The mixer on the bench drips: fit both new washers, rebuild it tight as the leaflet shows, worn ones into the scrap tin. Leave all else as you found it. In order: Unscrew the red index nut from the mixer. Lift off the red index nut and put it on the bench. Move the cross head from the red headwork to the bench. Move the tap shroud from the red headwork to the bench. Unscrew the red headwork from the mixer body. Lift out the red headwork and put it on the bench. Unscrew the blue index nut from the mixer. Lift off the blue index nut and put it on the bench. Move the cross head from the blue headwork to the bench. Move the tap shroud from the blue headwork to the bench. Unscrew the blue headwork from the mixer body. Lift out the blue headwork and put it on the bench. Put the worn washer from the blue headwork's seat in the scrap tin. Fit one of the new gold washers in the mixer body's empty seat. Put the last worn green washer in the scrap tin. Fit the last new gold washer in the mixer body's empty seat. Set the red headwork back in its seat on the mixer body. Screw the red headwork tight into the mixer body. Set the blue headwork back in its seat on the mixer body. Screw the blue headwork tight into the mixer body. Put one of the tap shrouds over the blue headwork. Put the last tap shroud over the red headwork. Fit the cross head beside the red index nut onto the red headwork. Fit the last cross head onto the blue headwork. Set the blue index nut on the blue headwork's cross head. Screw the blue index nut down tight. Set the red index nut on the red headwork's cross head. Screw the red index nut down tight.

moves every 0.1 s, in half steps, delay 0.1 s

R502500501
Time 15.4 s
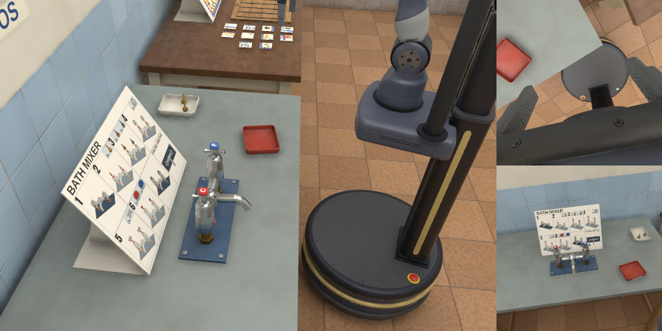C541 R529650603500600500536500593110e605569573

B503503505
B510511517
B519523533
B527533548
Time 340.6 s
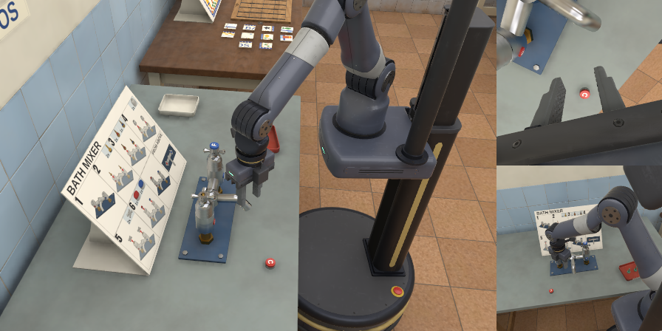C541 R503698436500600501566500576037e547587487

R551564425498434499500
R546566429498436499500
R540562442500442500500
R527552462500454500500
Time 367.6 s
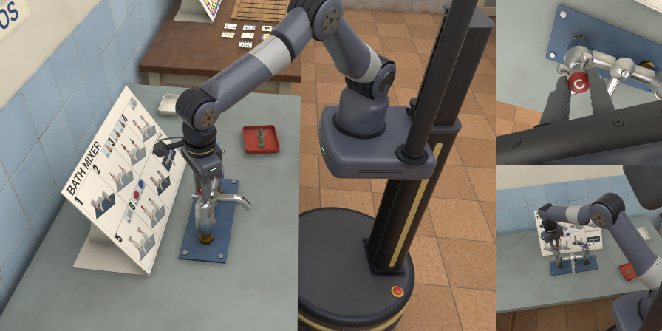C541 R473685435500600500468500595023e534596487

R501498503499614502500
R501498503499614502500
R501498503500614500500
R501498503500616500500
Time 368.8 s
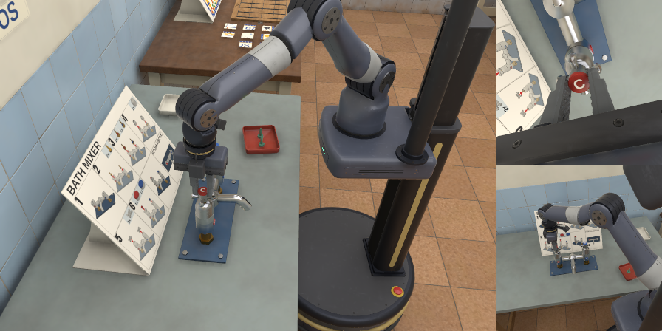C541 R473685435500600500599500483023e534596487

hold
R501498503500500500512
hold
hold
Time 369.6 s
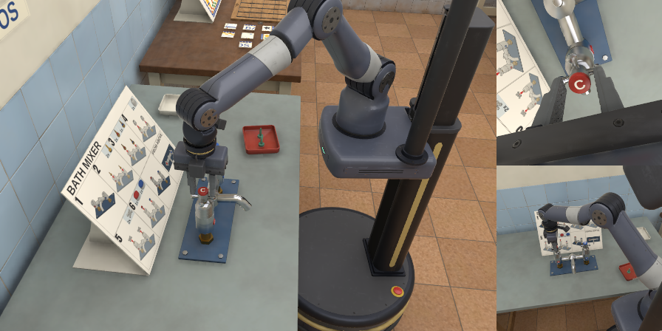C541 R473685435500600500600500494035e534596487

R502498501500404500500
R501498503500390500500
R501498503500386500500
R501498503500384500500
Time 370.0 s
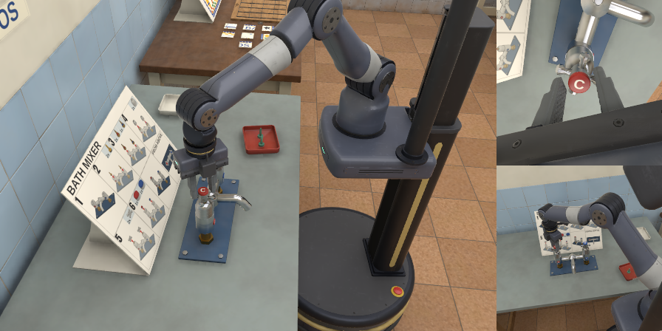C541 R473685435500600500575500566035e534596487

R504498502500382500500
R504498502500382500500
R502498501500384500500
R501498503500382500500
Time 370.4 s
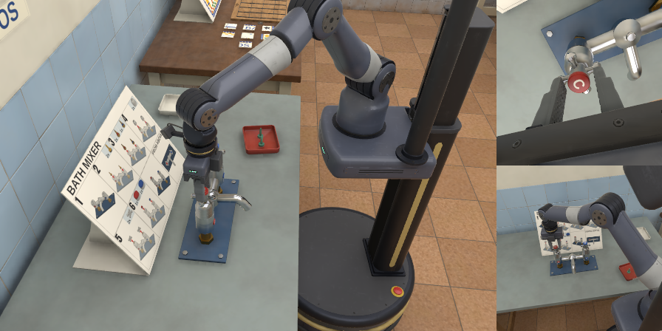C541 R473685435500600500498500600035e534596487

R501498503500382500500
R501498503500382500500
R502498501499384502500
R504500502499384502500
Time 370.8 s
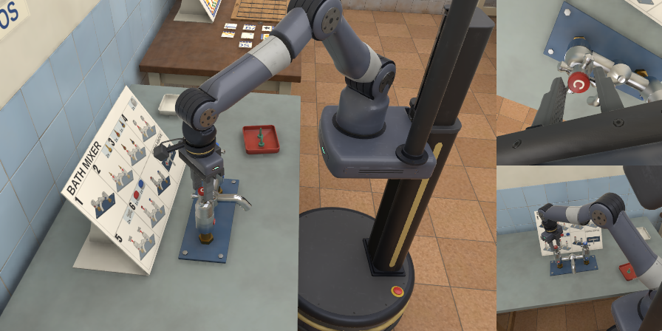C541 R473685435500600500422500563035e534596487

R503498504502384501500
R501498503502384501500
R502498501500384500500
R502498501500382500500
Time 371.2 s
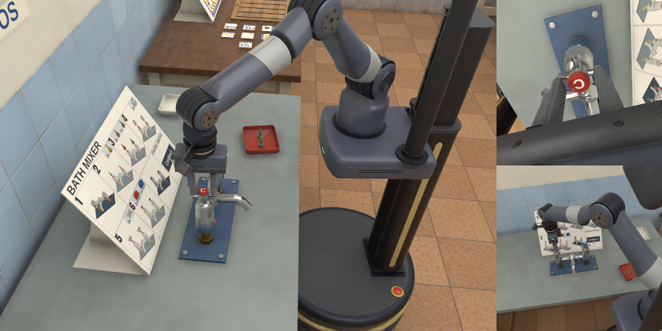C541 R473686435500600500400500491035e534596487

R501498503500384500500
R501498503500384500500
R501498503500384500500
R502498501500384500500
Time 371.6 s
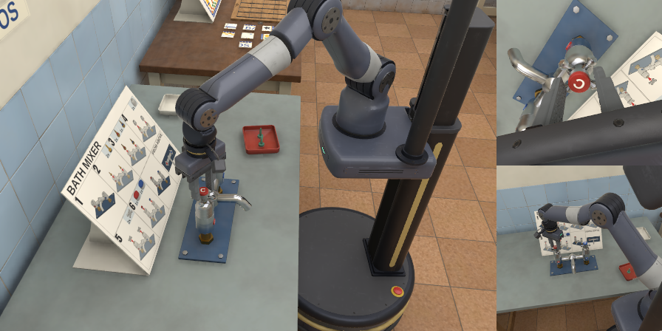C541 R473685435500600500443500418035e534597487

R502498501500390500500
R503498504499398502500
R503498504499420502500
R501498503500446500464
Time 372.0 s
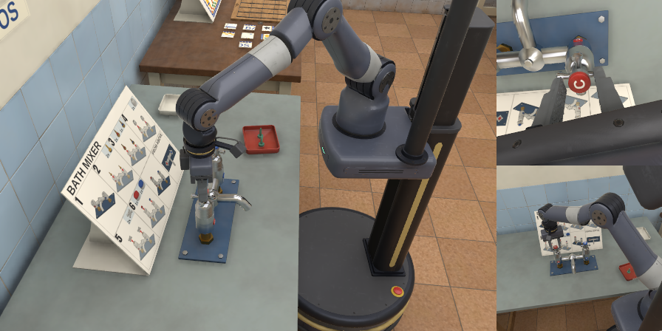C541 R473685435500600500523500403035e534596487

R500498500500470500500
hold
hold
R503498504500506500500
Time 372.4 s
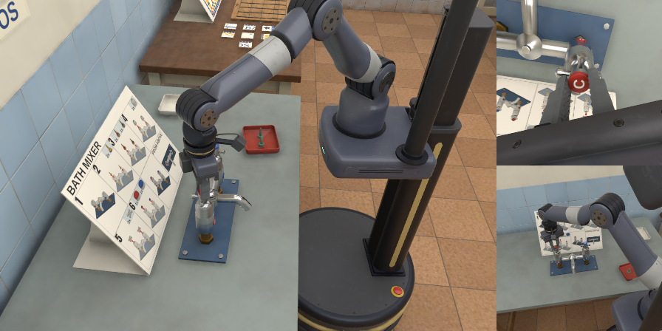C541 R473685435500600500536500407023e534596487

R503498504500532500500
R503498504500562500500
R503498504500590500500
R503498504500606500500
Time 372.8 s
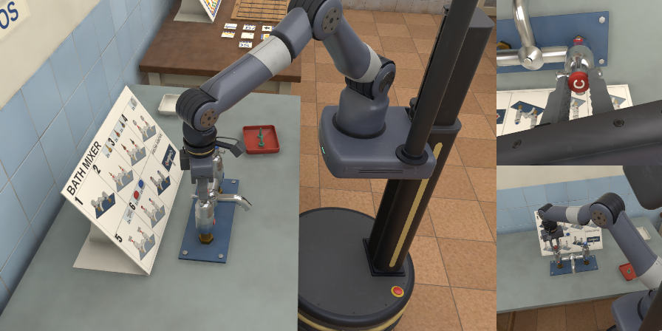C541 R473686435500600500494500400023e534596487

R501498503500612500500
R501498503500616500500
R501498503500616500500
R501498503500616500500
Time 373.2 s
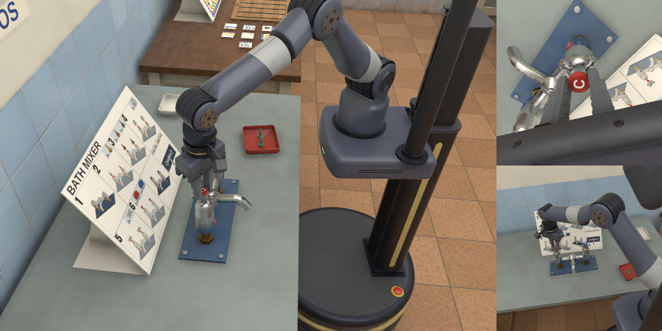C541 R473686435500600500428500430023e534596487

R501498503500616500500
R502498501500616500500
R502498501500616500500
R501498503499614502500
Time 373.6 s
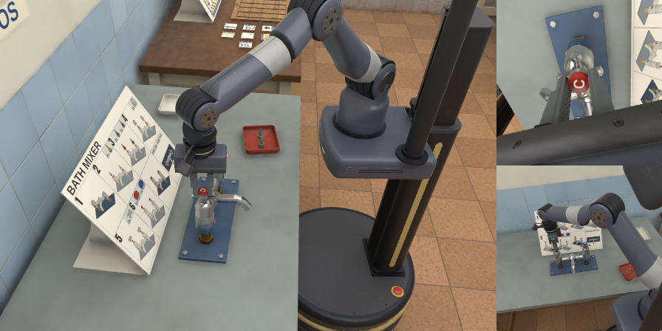C541 R473686435500600500402500520023e534597487

R501498503499614502500
R501498503500614500500
R501498503500616500500
R501498503499616502500
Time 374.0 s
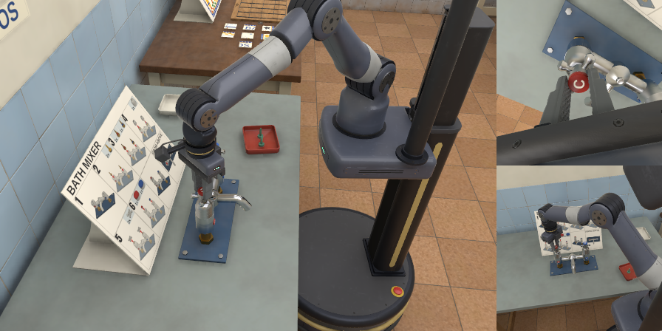C541 R473686435500600500451500587023e534597487

R501498503499616502500
R501498503500616500500
R501498503498616499500
R501498503499616502500
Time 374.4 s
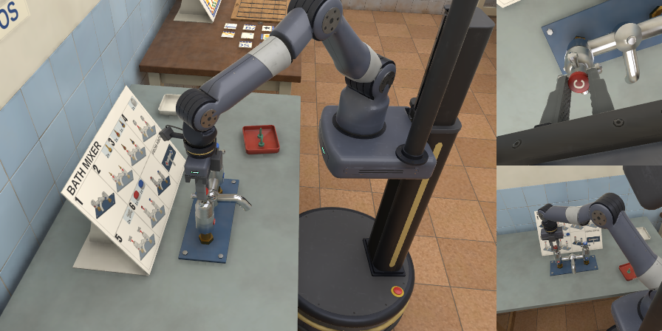C541 R473686435500600500524500597023e534597487

R501498503499616502500
R501498503499616502500
R501498503500610500500
R501498503499600502500
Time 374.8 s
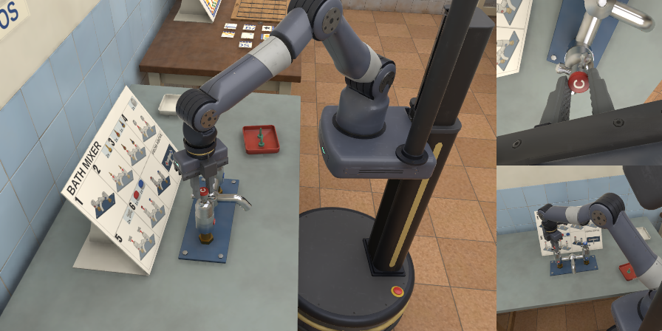C541 R473686435500600500589500545023e534597487

R501498503499578502500
R501498503500556500500
R502498501498532499500
hold
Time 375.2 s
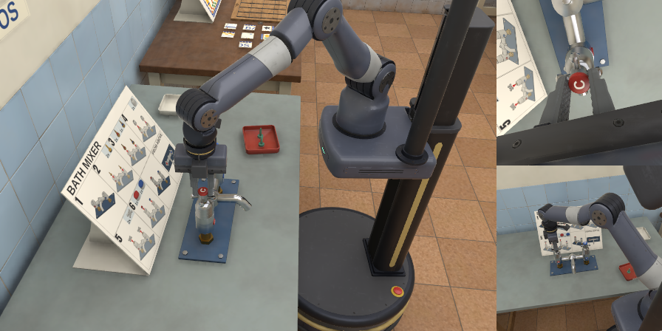C541 R473686435500600500600500495024e534596487

hold
R501498503500502500514
hold
hold
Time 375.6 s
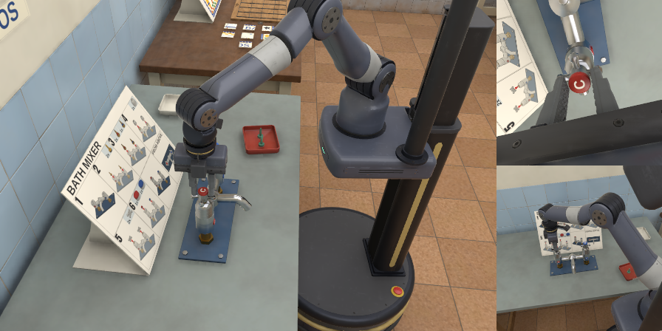C541 R473686435500600500600500494038e534596487

hold
R502496501500500500540
R502480501500498500540
R505460503500490500533
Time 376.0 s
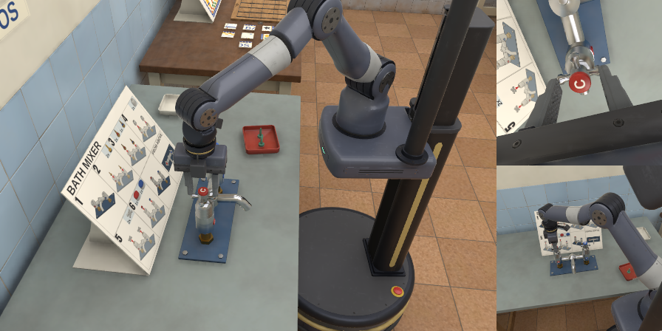C541 R473684435500600500600500494056e534596487

R516442508499458502500
R529434513499426502500
R543434521502410501500
R552438525502404501500
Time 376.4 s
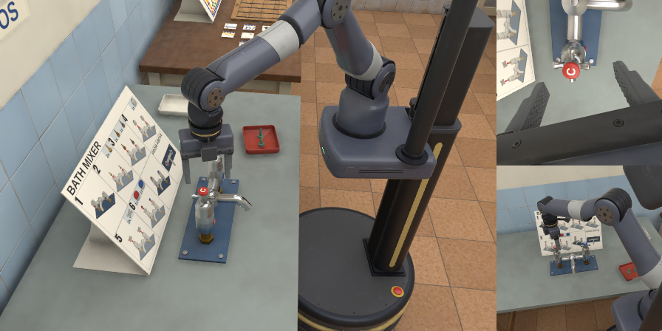C541 R477673437500600500595501532080e538591490

R559440529501400498500
R564444529501400498500
R560456527500408500500
R557466525500418500500
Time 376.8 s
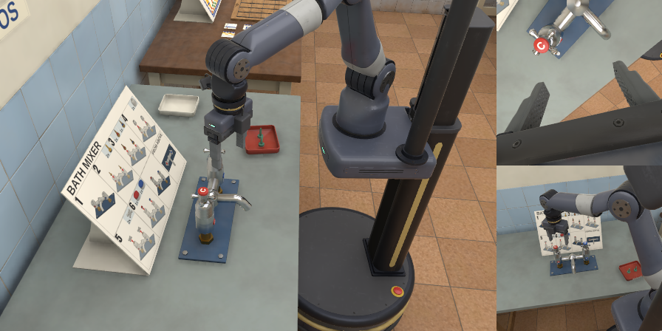C541 R492660443499600500542501591080e552579499

R543482521501440498500
R528494515501460498500
R514500507500478500500
hold
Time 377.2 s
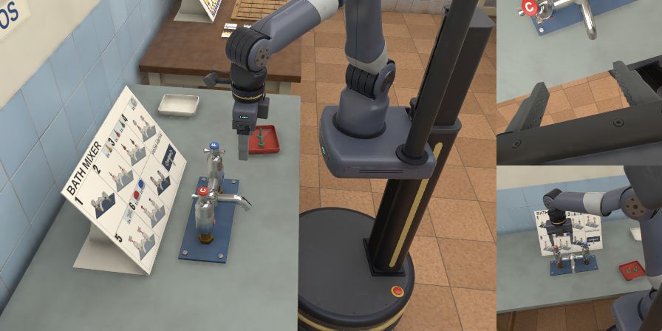C541 R498658446500600500510500599080e556576503

hold
hold
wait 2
R498498504
hold
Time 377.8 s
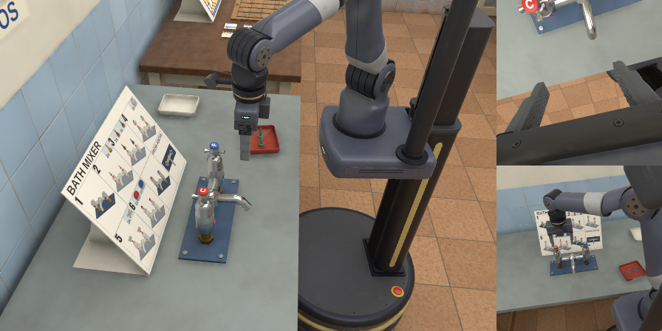C541 R498658446500600500509500600080e557576503

hold
hold
hold
hold
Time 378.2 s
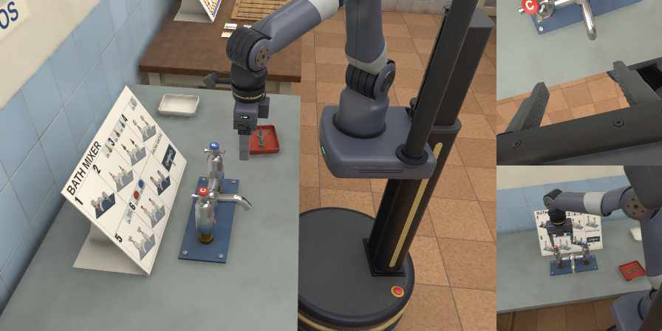C541 R498658446500600500509500600080e557576503

hold
hold
hold
hold
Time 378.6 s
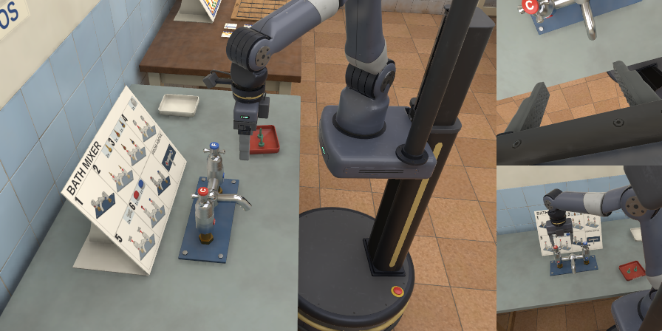C541 R498658446500600500509500600080e557576503

done
